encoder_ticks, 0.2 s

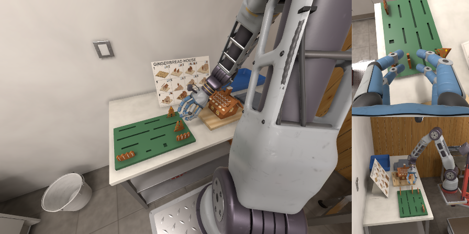R joints 29 20 127 46 59 -53, 681 -43 135, 11 64 -76, 99 -16 1, 26, tips 19 -21 146, 18 21 147, -18 21 146, -18 -21 147. Torso joints 406. Base. Camera 290 159 531, 67 -27 -69, -38 -93 0
2376,2278,3490,2571,2714,1441,26,19,-21,146,18,21,147,-18,21,146,-18,-21,147,406,0,0,2048

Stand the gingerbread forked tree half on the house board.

2358,2319,3460,2550,2773,1389,26,19,-21,147,18,21,147,-18,21,146,-18,-22,147,406,0,0,2048
